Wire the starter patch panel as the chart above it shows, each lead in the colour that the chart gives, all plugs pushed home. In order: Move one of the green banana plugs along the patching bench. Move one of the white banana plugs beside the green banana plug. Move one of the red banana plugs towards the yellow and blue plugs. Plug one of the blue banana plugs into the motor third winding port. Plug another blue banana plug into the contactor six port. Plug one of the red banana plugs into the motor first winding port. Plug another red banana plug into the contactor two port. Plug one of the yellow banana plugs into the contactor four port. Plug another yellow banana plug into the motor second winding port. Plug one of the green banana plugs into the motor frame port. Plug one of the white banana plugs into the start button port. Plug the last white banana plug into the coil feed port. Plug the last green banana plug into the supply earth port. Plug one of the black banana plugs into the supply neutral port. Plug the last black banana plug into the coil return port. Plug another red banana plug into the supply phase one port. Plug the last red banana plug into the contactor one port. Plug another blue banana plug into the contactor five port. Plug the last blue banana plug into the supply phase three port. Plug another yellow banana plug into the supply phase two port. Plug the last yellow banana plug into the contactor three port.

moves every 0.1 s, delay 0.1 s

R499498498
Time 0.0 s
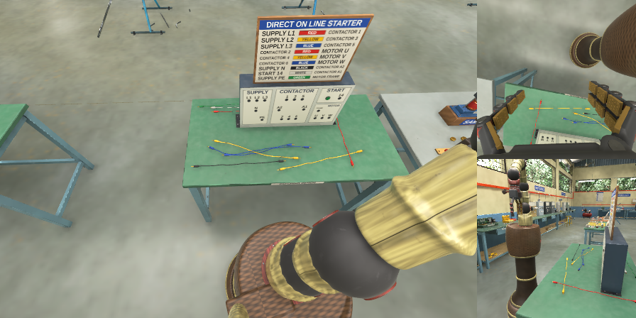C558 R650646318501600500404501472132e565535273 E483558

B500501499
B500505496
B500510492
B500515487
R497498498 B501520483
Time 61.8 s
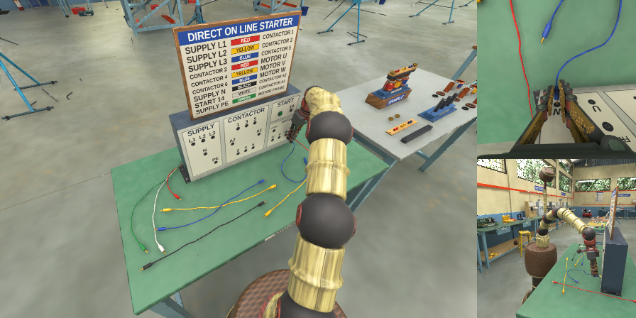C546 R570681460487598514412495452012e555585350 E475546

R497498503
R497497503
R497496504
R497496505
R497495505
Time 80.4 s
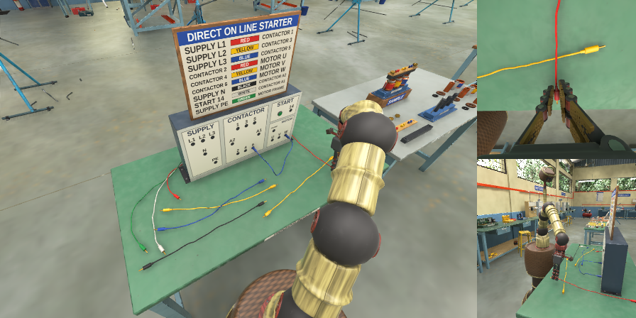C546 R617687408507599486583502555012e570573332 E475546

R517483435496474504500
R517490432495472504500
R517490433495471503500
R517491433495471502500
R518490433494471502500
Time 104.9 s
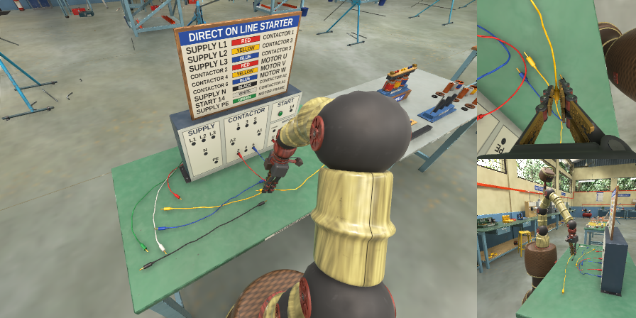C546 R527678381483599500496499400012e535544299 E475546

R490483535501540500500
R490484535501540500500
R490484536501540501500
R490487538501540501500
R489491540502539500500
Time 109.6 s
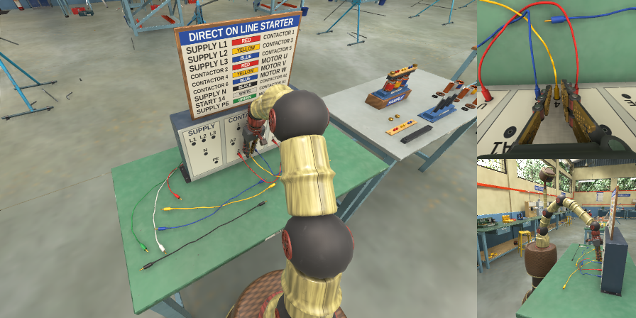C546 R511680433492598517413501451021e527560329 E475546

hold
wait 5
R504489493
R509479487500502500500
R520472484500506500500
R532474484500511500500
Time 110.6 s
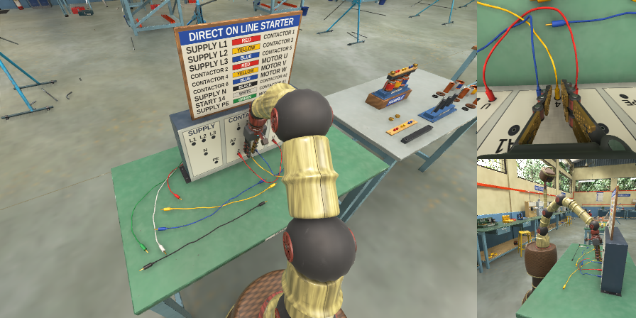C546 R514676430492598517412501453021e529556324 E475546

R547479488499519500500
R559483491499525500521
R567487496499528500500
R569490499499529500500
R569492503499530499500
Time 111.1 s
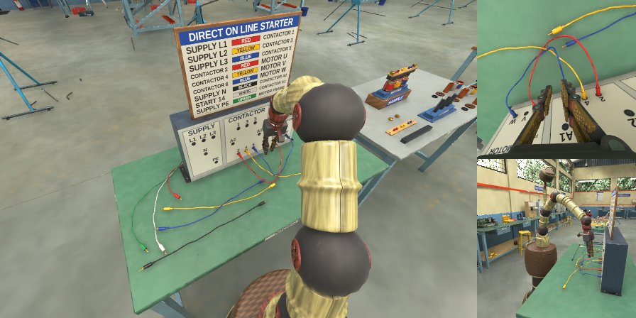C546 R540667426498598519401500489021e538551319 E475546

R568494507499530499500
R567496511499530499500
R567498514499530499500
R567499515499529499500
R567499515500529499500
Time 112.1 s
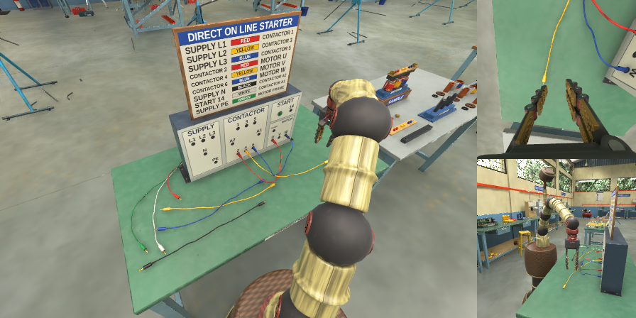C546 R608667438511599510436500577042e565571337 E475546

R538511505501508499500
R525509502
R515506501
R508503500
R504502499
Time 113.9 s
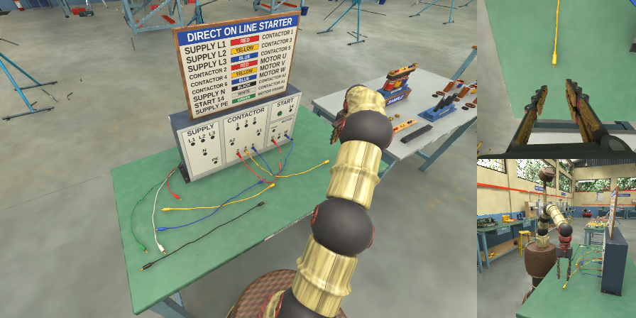C546 R623675439513599509445500584042e570578340 E475546

R475531481500506500500
R475533481499506500500
R479530484499505500500
R485526489500503500500
R492521494500502500500
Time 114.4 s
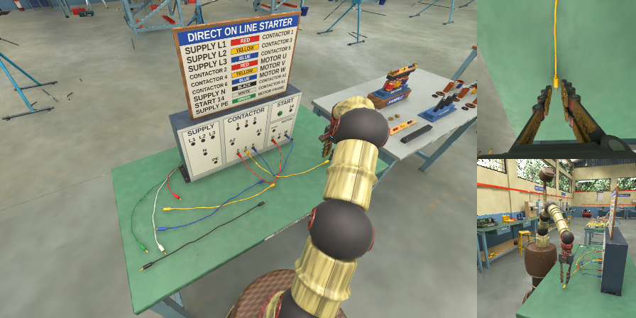C546 R612691432514599507453500588021e566576339 E475546

R497515496
R499510498
R499504498
hold
hold
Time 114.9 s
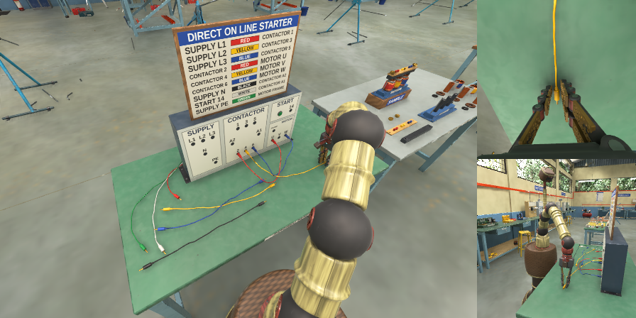C546 R611697431514599507454500589021e566578340 E475546

R500500499500500500486
hold
hold
hold
R500500498
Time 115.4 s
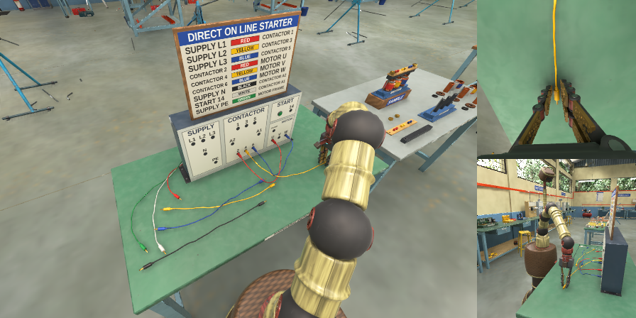C546 R611697431513599507454500589016e566578340 E475546

hold
hold
hold
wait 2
R499487498500499500500
R497475499501496500500
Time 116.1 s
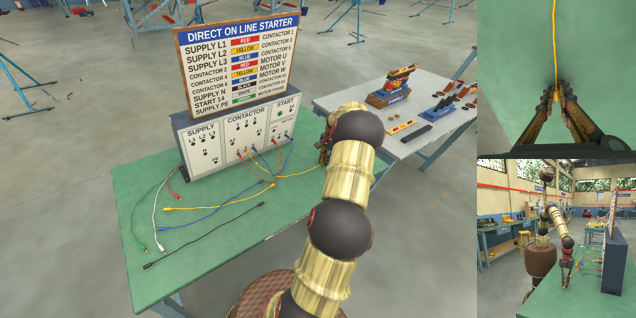C546 R611697431514599507454500589012e566577340 E475546

R490463502503487501500
R481463503504477502500
R475470505505469503500
R472479506505465505500
R471485506505463507500
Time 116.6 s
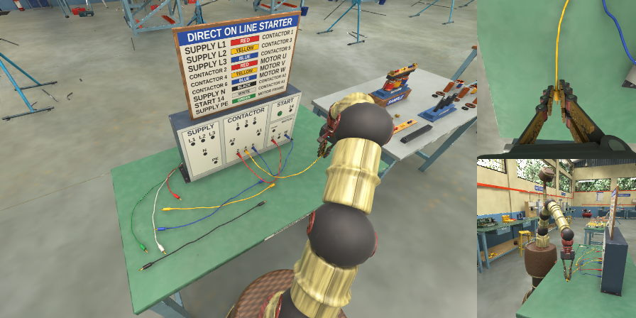C546 R603682433507598516427494568012e563568333 E475546

R471485506505462507500
R471484506504462508500
R470483505503462508500
R470484505502463508500
R469485506501463508500
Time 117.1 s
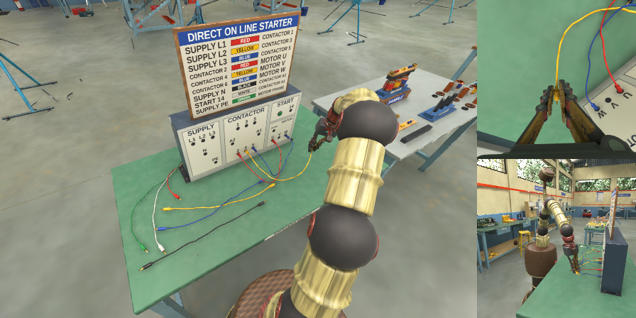C546 R588675437483597519402481509012e563568333 E475546

R466489508500463509500
R463495512499464508500
R460510518499474506500
R460524523499485504500
R466527522
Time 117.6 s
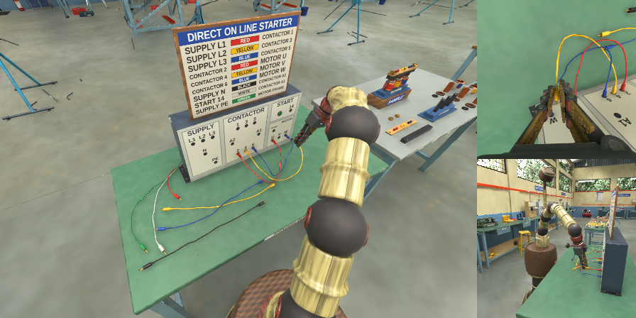C546 R571675444465594504415470457012e561581346 E475546

R476519519
R486507514
R491502510501500500500
R494500507
R496500504
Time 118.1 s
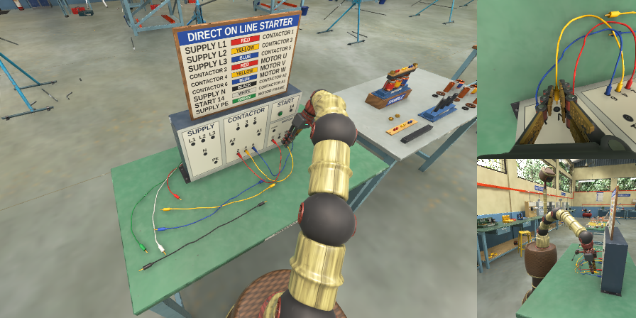C546 R561682452464593502417469454012e559589352 E475546

R498499502
hold
hold
hold
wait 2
R501496500500499500500
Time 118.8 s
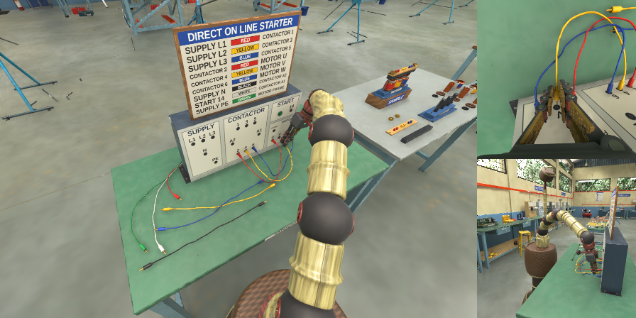C546 R561683453464593502417469454012e559589353 E475546

R501495501500498500500
R500496503500498500500
R498497503
R497498503
R497498503
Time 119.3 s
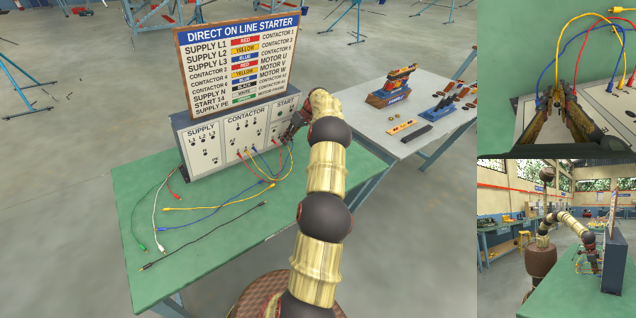C546 R561682455464593501418469453012e559592354 E475546

R497497503
R497497504
R496497505
R496497505
R496497505
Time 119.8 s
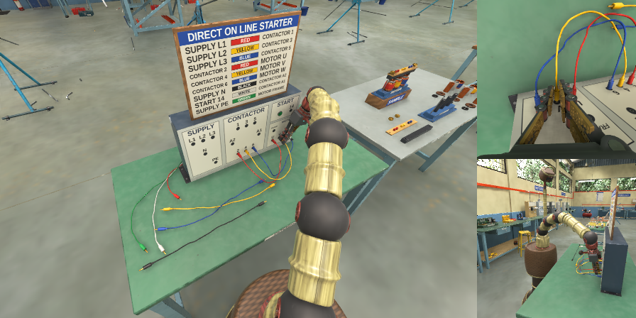C546 R559682457464593500418469452012e558595357 E475546

R496496505
R496496507
R500498498501500500500
hold
hold
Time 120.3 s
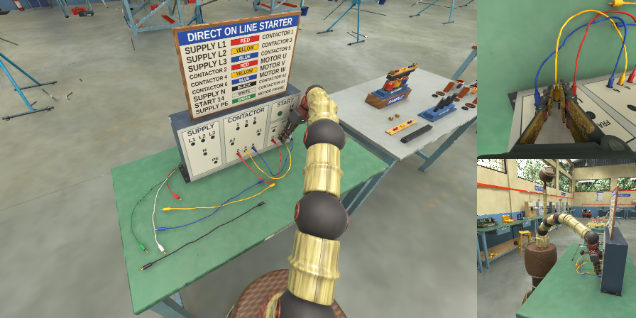C546 R559682458464593501418469452012e559595356 E475546

hold
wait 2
R500498498500500500500
R499498499
R499498500
hold
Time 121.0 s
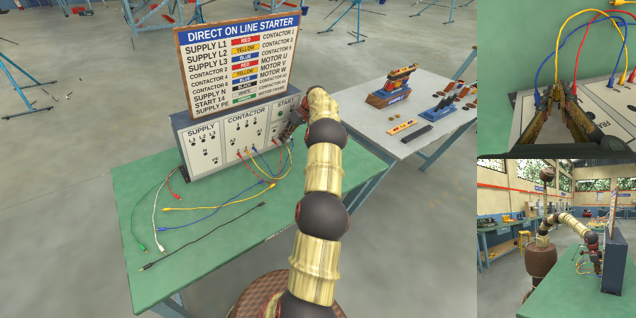C546 R559682458464593501418469452012e559596357 E475546

hold
R499498499501500500514
R499498499501500500509
hold
hold
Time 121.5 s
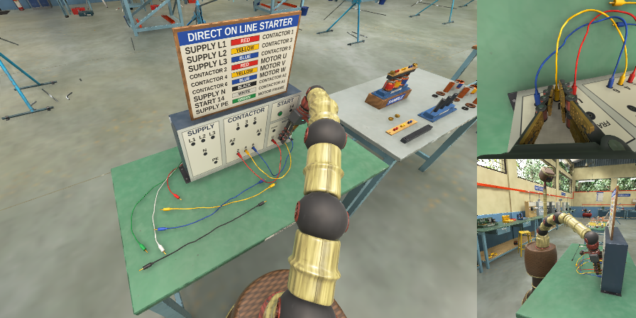C546 R559682458464593501418469452012e558596357 E475546

hold
hold
hold
hold
hold
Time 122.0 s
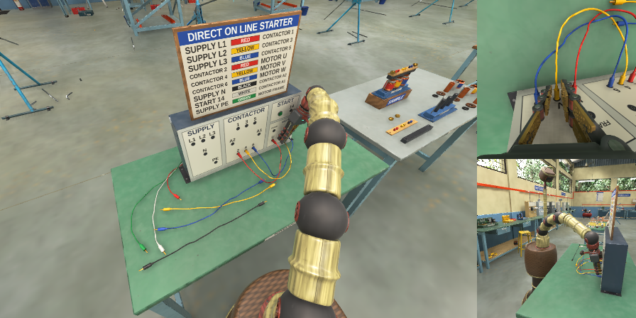C546 R559682458464593501418469452021e558595357 E475546

hold
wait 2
R505488493
R508479487500498499500
R502474476501492499500
R488479466501484499500
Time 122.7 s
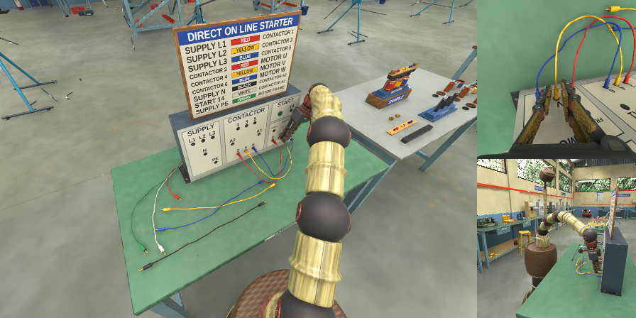C547 R560676454464593500420470448021e558589353 E475546

R472485457501475498500
R461490451501469497500
R455493448502466497500
R454493448502465498500
R454494448502464499500
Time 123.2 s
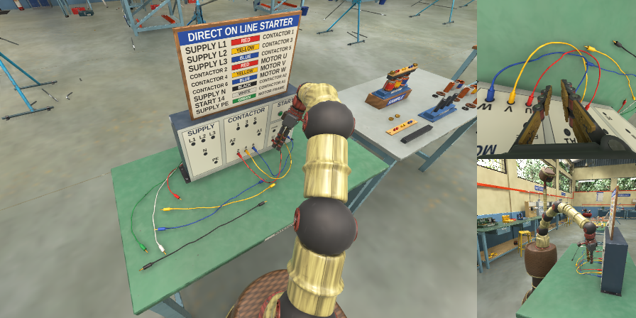C546 R543671431472595488455475414021e547570341 E475546

R453495449502464499521
R452496451502465499500
R450497453502465499500
R448499454502465500500
R447500456502465500500
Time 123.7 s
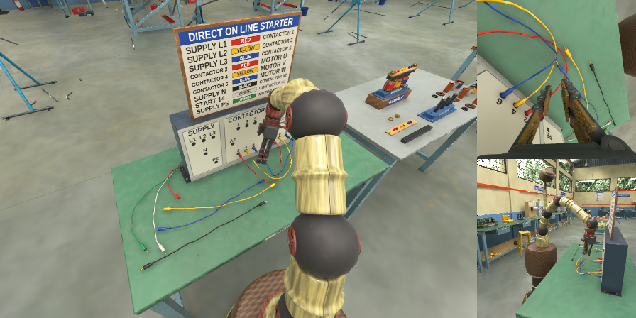C546 R518671408485596479512480403029e532558327 E475546

R448500457502465501500
R447500458502465502500
R447500459502466502500
R446501459503466502500
R447501459502466503500
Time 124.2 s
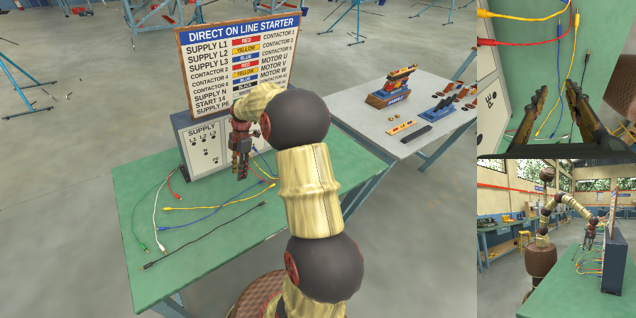C546 R491672387498597478566485427042e519552314 E475546

R447501459502466503500
R448501460501466503500
R448501460501466504500
R448501460500466504500
R448501460500466504500
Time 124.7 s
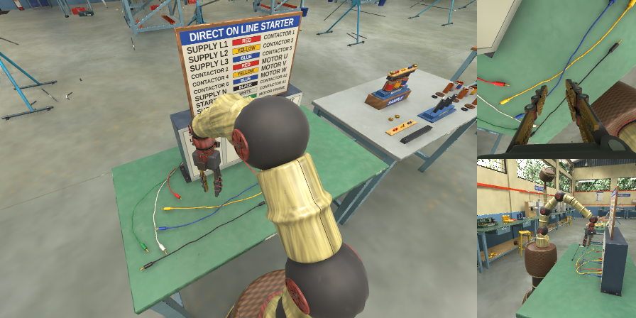C546 R464673368506598482597490478042e508549304 E475546

R448501460500466504500
R448501460499466505500
R448501460499466505500
R448501460499466504500
R448502460498467504500
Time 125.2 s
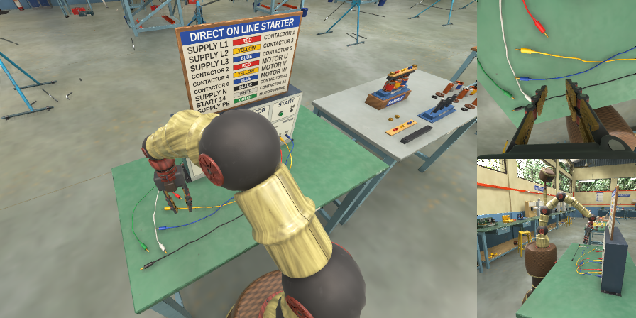C546 R437674347511599487592495538042e496550296 E475546

R448503461498469504500
R450508462498473504500
R453511464498479503500
R462514470498486502500
R472513478498493502500
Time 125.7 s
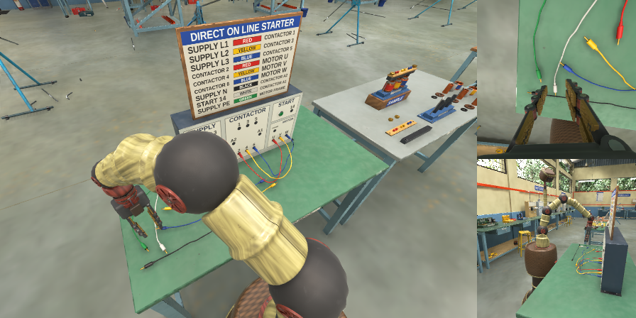C546 R413679329513599490568499574042e482555292 E475546

R483510486499498502500
R490507492
R495504495
R497502497
R499500498
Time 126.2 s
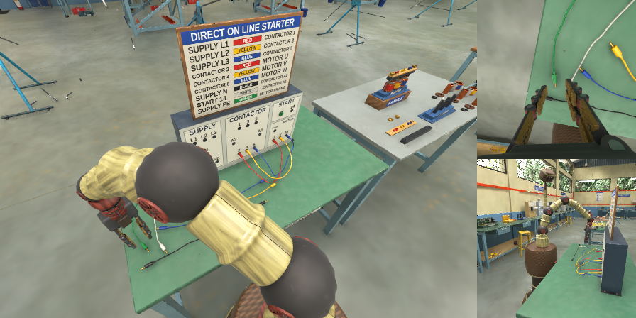C546 R407684324512599489566500575042e478558291 E475546

hold
hold
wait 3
R503498501
hold
hold
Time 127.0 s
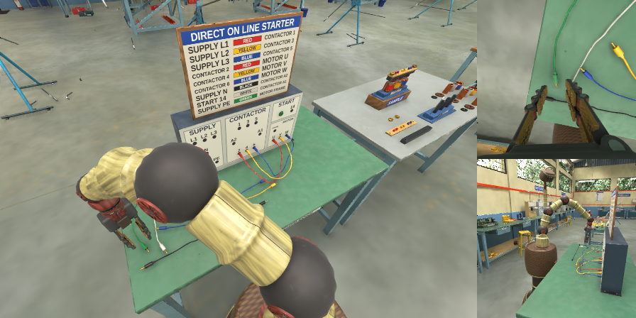C546 R407684325511599489566500575042e478558291 E475546

R502499500
hold
hold
R495508502500499500479
R490519504
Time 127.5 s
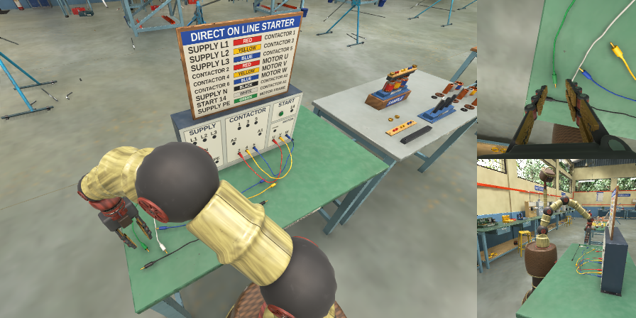C546 R407684325511599489566500575042e477558292 E475546

R489526504
R493524502
R497518501
R501513500
R502506499
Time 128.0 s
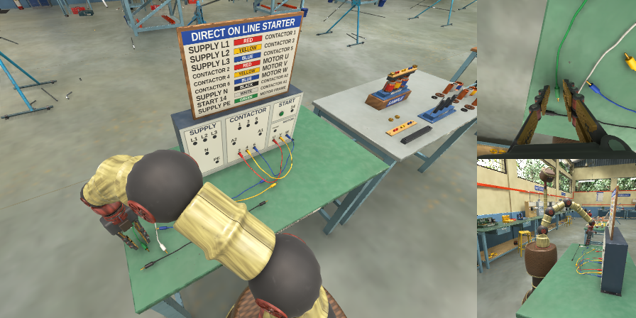C546 R403696326512599489566500575022e471565295 E475546

hold
R501501499500500500486
hold
hold
hold
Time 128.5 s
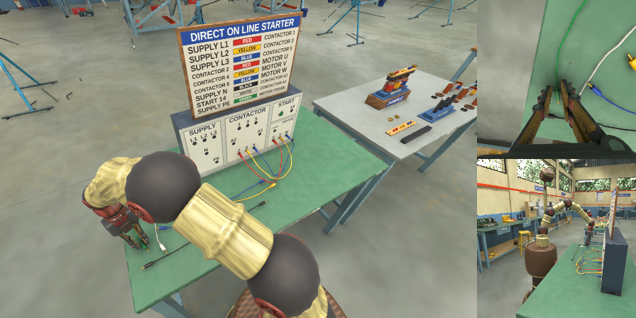C546 R402697327512599490566500575021e470565295 E475546

hold
hold
hold
hold
hold
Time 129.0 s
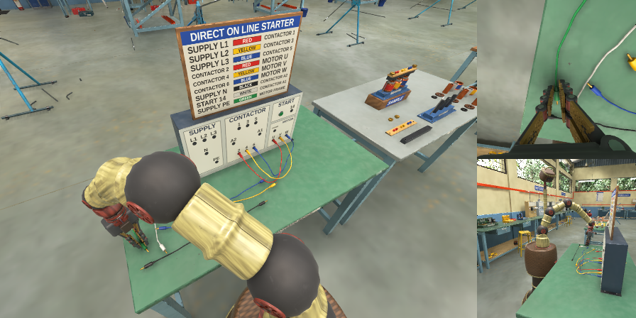C546 R402697327512599490566500575012e470566295 E475546

hold
R503487498
R505472498499501500500
R512455496500506501500
R522447492500511500500
R533444488499516500500
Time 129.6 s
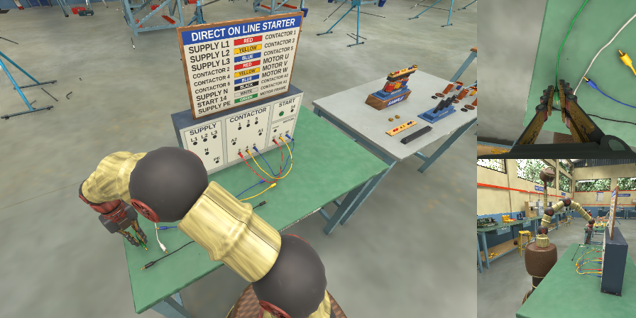C546 R406685325510599489570501572012e480557291 E475546

R540445485498520500500
R543447484498522500500
R543448484499522500500
R546450486499523500500
R550453488498524500500
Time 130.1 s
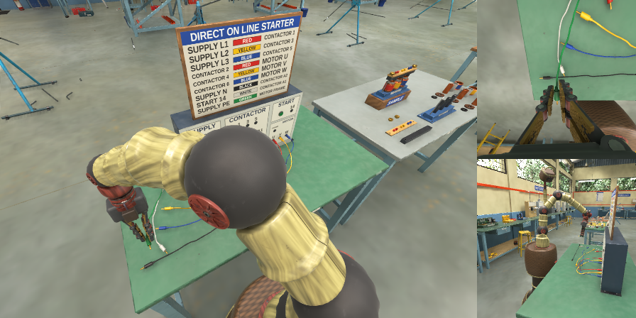C546 R425659318503599485590503543012e506541279 E475546

R554458493498525500500
R558464498499526500500
R562472504499526500500
R565480509499525500500
R565488514499524500500
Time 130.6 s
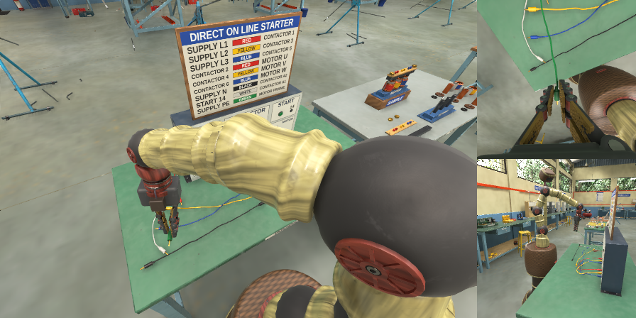C546 R453641317493598483600507500012e533535262 E475546

R565494517500524500500
R565498520501523499500
R566499521501523499500
R566499521501522499500
R566500521501522499500
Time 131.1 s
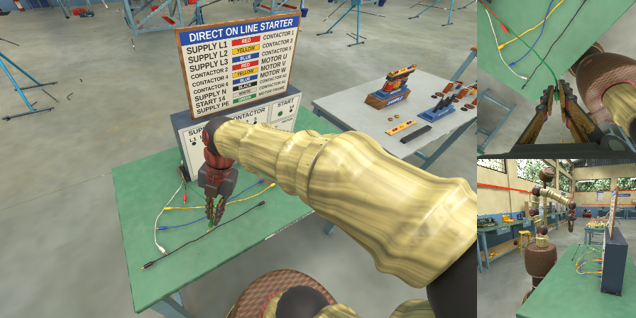C546 R485639327484598487591509460012e540536246 E475546

R565500521501523499500
R565500521500523499500
R566500521501523499500
R567501521501522499500
R567500521501523499500
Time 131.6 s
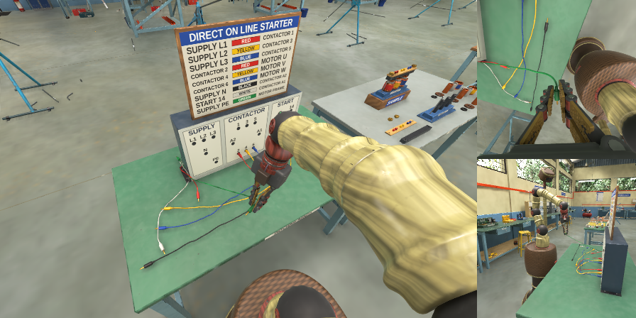C546 R517640337479598495569512428012e533537243 E475546

R566500522501523499500
R566500522501523499500
R566501522501523499500
R567500522501523498500
R567500521501523498500
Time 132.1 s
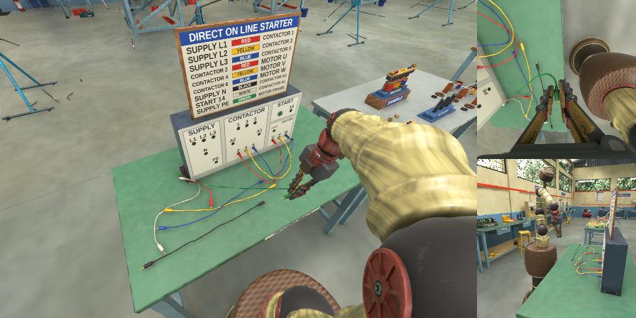C546 R550641348477597505536513408012e530536255 E475546

R566500522501523499500
R565501524501524499500
R559503533501527498500
R550506542502530498500
R529510553502531498500
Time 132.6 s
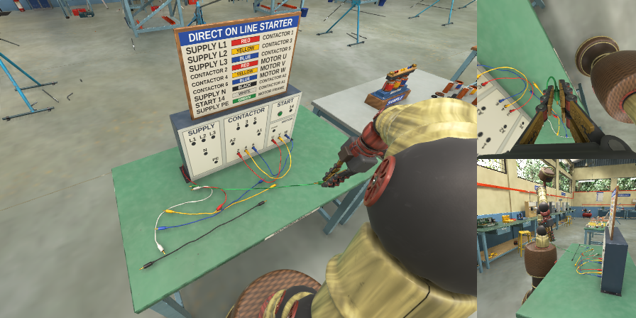C546 R581642361482597515494514401012e540536272 E475546

R508513560503531498500
R488515562503528498500
R476515560503525498500
R471514559503524499500
R470514558503523499500
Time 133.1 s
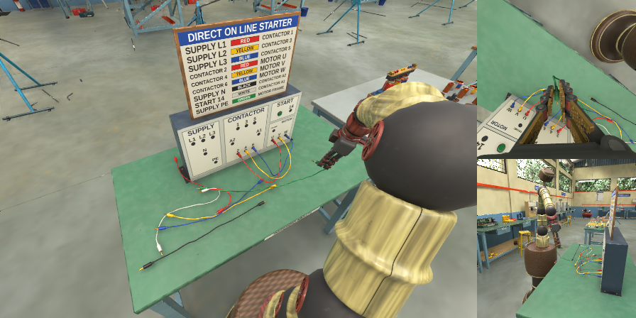C546 R580650391494597523449517416012e545540289 E475546

R470514558503523499500
R470515559503523499500
R469514559503522499500
R469515558502520499500
R470516556502515499500
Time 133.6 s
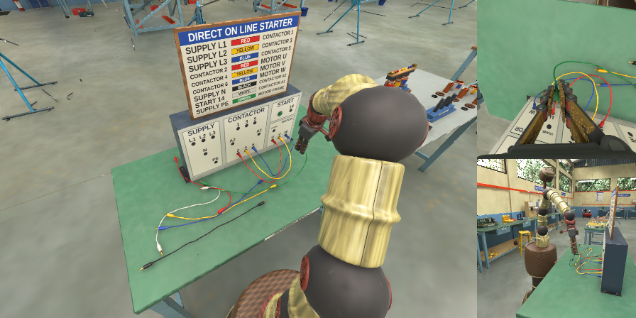C546 R565657420505596526421520442012e542548310 E475546

R472516553502510500500
R476513545502506500500
R481508534
R487504522
R491500514
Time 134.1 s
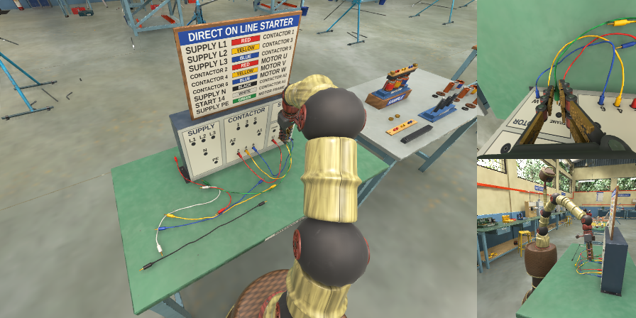C546 R554665442510596526414521453012e539558327 E475546

R495499509
R496499505
hold
hold
hold
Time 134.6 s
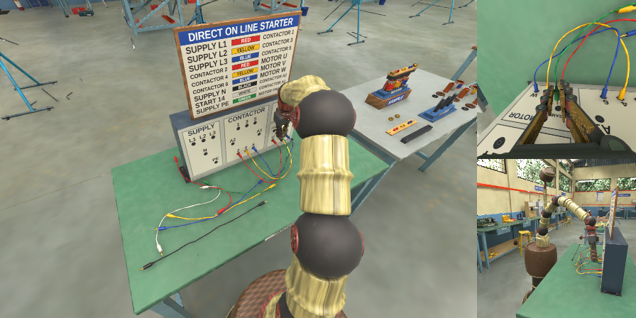C546 R552665446509596526414521453012e539560329 E475546

hold
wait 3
R498498498
hold
hold
hold
